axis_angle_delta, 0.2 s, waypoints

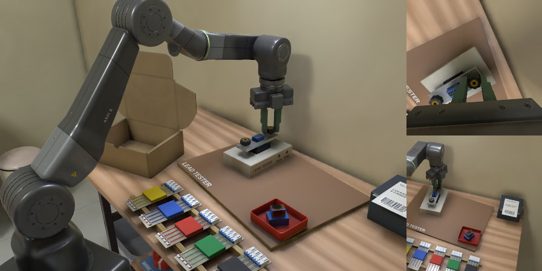R 644 -260 99, 0 0 -100, 71 -71 -1, 25. Camera -302 -662 573, 75 50 -43, 54 -84 -5

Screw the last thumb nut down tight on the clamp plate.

position: 0.0 0.0 0.0; rotation: -0.01 0.01 -1.00 26.1; gripper: 1.9
